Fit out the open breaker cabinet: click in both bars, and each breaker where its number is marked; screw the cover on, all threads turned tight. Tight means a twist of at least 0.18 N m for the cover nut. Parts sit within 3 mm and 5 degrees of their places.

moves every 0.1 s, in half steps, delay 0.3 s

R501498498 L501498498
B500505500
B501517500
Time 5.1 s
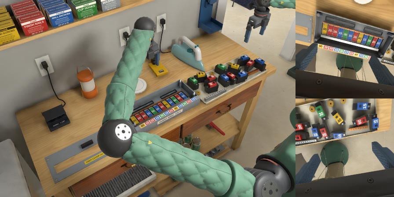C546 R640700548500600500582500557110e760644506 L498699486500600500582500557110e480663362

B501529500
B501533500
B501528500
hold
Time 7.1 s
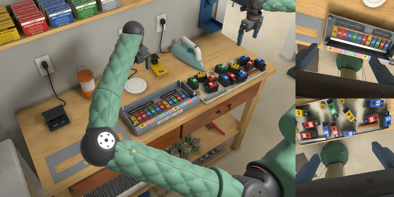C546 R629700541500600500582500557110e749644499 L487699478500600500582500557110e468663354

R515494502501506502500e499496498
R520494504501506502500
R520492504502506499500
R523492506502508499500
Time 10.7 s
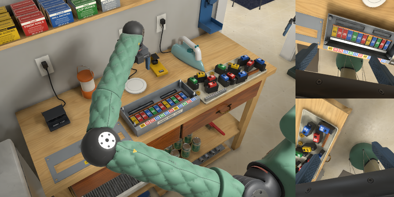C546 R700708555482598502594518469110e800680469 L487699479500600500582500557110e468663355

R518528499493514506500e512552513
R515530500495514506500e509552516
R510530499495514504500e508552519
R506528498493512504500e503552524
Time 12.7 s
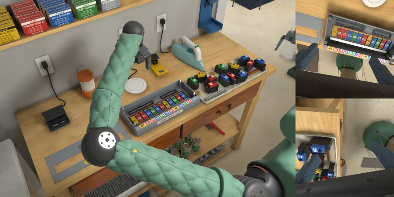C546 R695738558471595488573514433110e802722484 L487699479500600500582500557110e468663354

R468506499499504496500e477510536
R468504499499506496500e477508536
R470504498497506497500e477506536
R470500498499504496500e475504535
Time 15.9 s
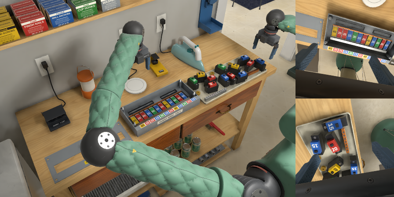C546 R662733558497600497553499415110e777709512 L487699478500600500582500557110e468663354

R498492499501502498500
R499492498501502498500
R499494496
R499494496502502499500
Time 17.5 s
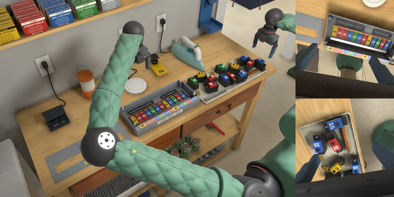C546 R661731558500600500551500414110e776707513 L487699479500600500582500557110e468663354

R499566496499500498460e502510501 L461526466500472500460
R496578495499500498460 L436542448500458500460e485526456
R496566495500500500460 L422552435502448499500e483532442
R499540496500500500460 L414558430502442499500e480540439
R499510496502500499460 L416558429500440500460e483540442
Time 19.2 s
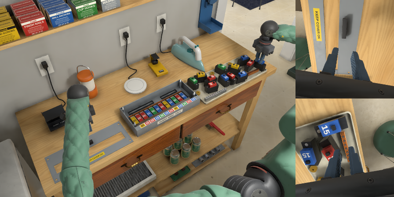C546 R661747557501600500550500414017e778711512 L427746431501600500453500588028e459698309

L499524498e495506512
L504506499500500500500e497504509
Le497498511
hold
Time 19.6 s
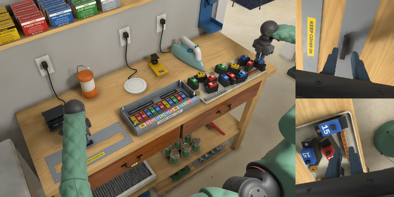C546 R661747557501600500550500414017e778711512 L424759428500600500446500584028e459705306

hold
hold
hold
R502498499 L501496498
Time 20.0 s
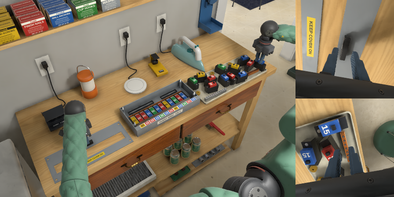C546 R661748557501600500550499414017e778711512 L424759428500600500446500584028e459705306

R504498501 L501494496
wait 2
R501498498
hold
R501510498
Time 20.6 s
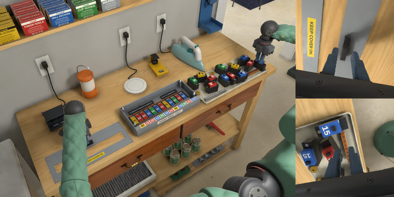C546 R661748557501600500550500414017e778711512 L424759428500600500446500584028e459705306

R502530499
R502552499
R502566499501500502500
R502566499
R502548499
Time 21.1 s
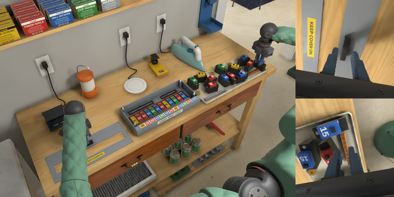C546 R661754557501600500550499414017e778713512 L424759428500600500446500584028e459705306

R501528498500500500483
R501510498
hold
hold
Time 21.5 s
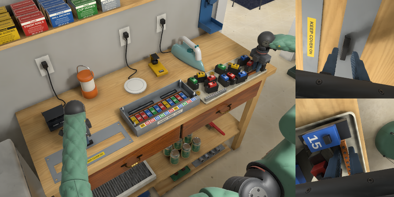C546 R661765558500600500550500414017e779716512 L424759428500600500446500584028e459705306

R501484498
R501460498
R499430498e488474508
R502404499e486466508
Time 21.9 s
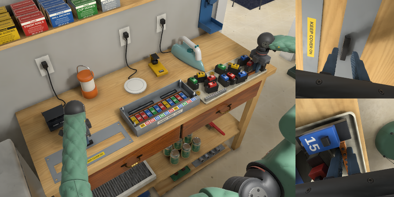C546 R661765557500600500550500414011e779716512 L424759428500600500446500584028e459705306

R481400491
R444418479
R405444470
R380474463500498500500e404428558
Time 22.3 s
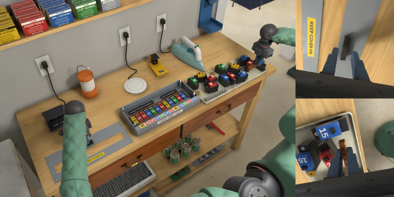C546 R660748557500600500550500414011e777711513 L424759428500600500446500584028e459705306

R373494459e396428556
R372496457e391436553
R372496457501498502500e382442552
R374498456e378448547
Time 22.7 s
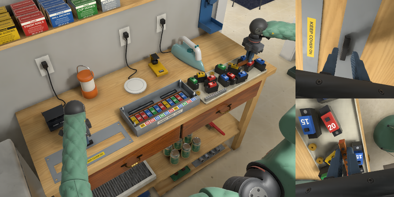C546 R636741550501600500551499414011e760696523 L424759428500600500446500584028e459705306

R370498457e369450543 L504494499
R373498459e369456537
R375498458499498502500e365462530
R373498459e359466525
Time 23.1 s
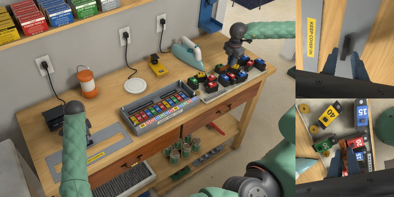C546 R608741541501600500552500415011e735684533 L424759428500600500446500584028e459705306

R373498459e358472519
R373496459501498502500e358478513
R377498459e358484507
R373496459e354488502
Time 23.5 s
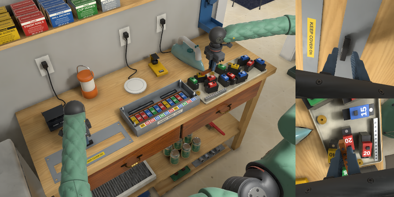C546 R580741532501600499553499415011e707676537 L424759428500600500446500584028e459705306

R375496460e357492495
R373498459501498502500e355498489
R385510463e369508487
R410534471e391522491
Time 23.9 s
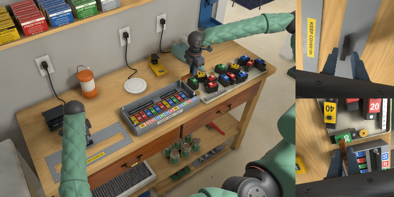C546 R553741523501600500553499415011e679672537 L424759428500600500446500584028e459705306

R442560482e420536499
R479574494e454542507
R500576500
R507562502
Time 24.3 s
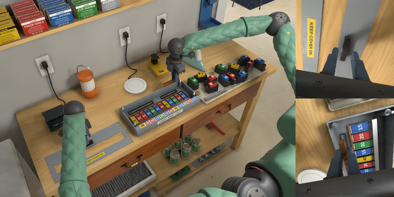C546 R532748516501600500554500416011e657674535 L423759428500600500446500584028e459705306

R504538501
R504516499
hold
hold
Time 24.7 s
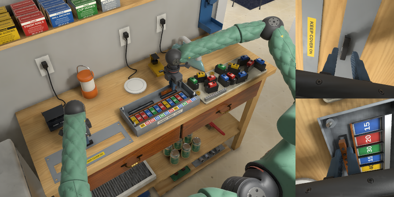C546 R532762516500600500554500416011e655680537 L424759428500600500446500584028e459705306

hold
hold
hold
hold
R504496501
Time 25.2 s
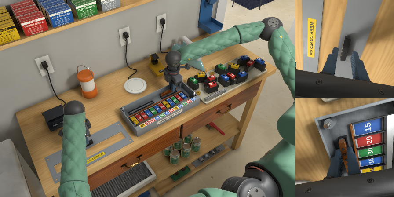C546 R532762516500600500554500416011e655680537 L424759428500600500446500584028e459705306

hold
hold
hold
R501498498
R501500496
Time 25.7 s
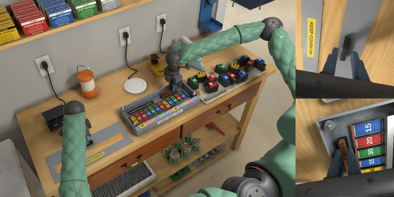C546 R532762516500600500554500416011e655680537 L424759428500600500446500584028e459705306

R501508496
R501516498
R502520499
R504518501
R504518501
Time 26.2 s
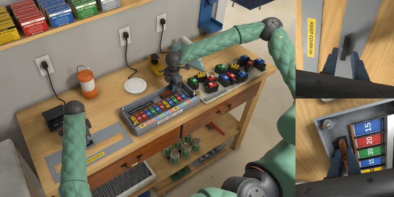C546 R532764516500600500554500416011e655681537 L424759428500600500446500584028e459705306

R504524501
hold
hold
R504512499
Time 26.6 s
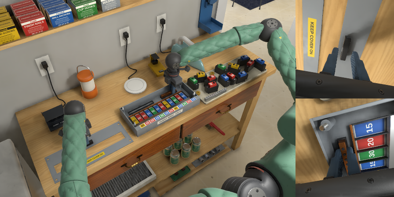C546 R532765516500600500554500416011e654682538 L424759428500600500446500584028e459705306

R504500499499500498510e487502498
R504498499500500500504e487500498
R504496499500500500500
hold
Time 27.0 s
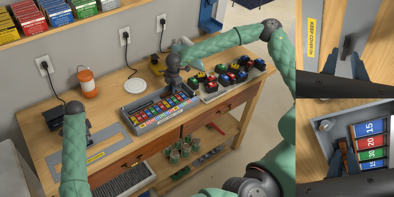C546 R532765516500600500554500416011e654682537 L424759428500600500446500584028e459705306

R504492499
R504476499
R502454499
R502428499
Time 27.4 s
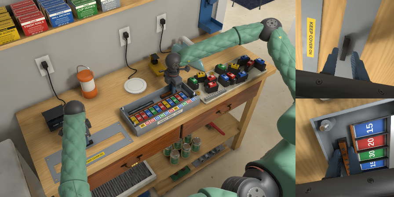C546 R532765516500600500554500416015e654681537 L424759428500600500446500584028e459705306

R510414499500500500504
R539418492e529466491
R577434485500502500500
R609462482500504500500
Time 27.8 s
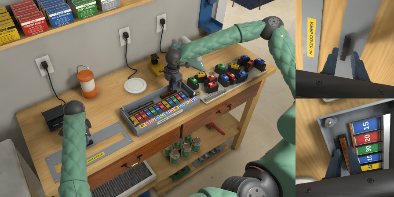C546 R532755516500600500554500416015e657676536 L424759428500600500446500584028e459705306

R623490480500504500500
R629506478e601506510
R631510478499504498500e602508505
R625512477e601514503
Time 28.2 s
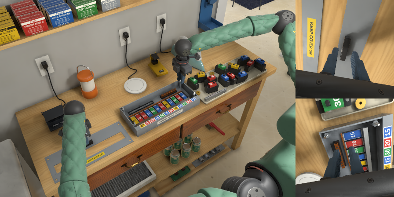C546 R549744513500600500553500415019e677671536 L424759428500600500446500584028e459705306

R617512478500502500500e596518501
R597512482498502501500e577518498
R569508488498502499500e552516499
R536504494499502498500
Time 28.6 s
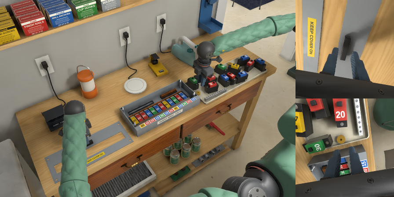C546 R575746508500600501551501414019e701672536 L424759428500600500446500584028e459705306

hold
L502498499
hold
R504502499
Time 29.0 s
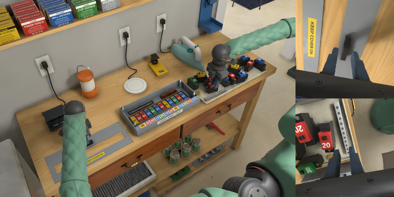C546 R588748506500600500550500413019e709674536 L424759428500600500446500584028e459705306

R504518499
R503538497
R501558498
R500568500e476528518
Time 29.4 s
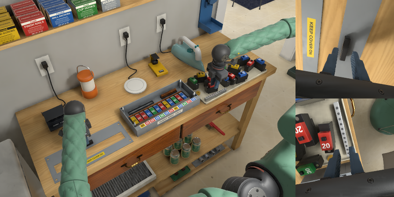C546 R587748506500600500550500413019e709675536 L424759428500600500446500584028e459705306

R502556499e479522513
R504538499500500500481e482518510
R504518499
hold
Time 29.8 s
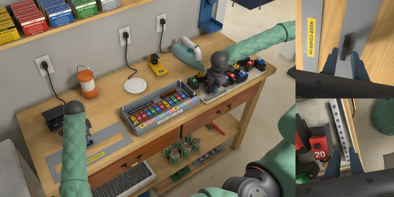C546 R587761506500600500550500413019e706679539 L424759428500600500446500584028e459705306

hold
R504492499
R502472499
R502446499
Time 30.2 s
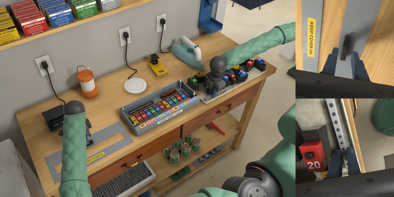C546 R587765506501600500550500413011e706681539 L424759428500600500446500584028e459705306

R504418499e505470488
R497398497e499460484
R462404491e457458488
R422430484500498500500e413462495
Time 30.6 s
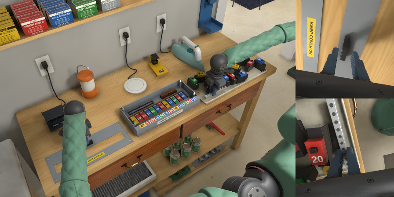C546 R587758506500600500550500413011e708677537 L424759428500600500446500584028e459705306

R389464479e377470499
R376488474e360482498
R371498472501498502500e354490493
R373498473501498502500e357496488
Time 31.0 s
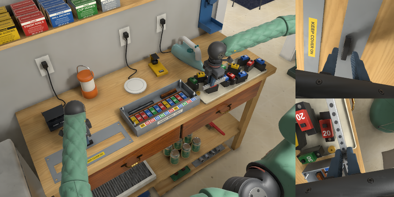C546 R576740503500600500550500414011e694668535 L424759428500600500446500584028e459705306

R371496472501498502500e355502483
R371496472501498502500e357508476
R369498472501498502500e357514469
R369500472501498502500e360518464
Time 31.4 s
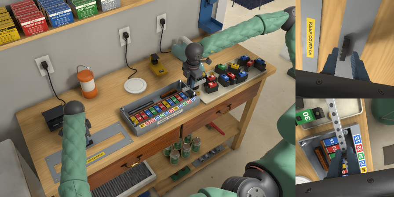C546 R547740498501600500551499414011e664665532 L424759428500600500446500584028e459705306

R369498472501498502500e360522458
R371496474501498502500e365528453
R371496474e365534446
R374500475501498502500e370538441
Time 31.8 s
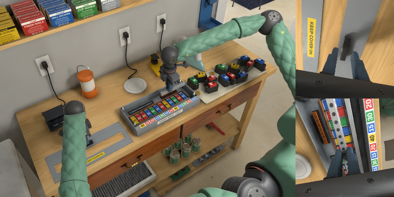C546 R519740491501600500553499415011e637667524 L424759428500600500446500584028e459705306

R391522478e384546447
R423548485
R461570495
R490580501
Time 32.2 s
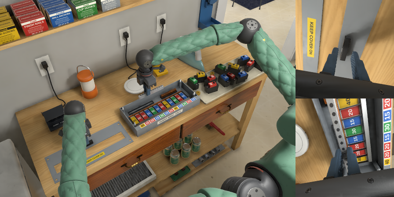C546 R491741485501600499554499416011e612672513 L424759428500600500446500584028e459705306

R502570501501498502500
R504552501
R504526499
hold
